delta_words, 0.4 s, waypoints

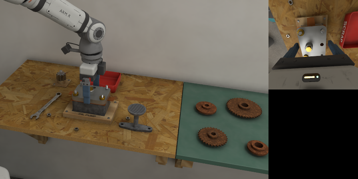R -111 604 935, 0 100 0, 18 0 98, 101. Camera 685, 3 53 85, 100 -6 0

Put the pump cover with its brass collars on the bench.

R down 3 near 1 close 26
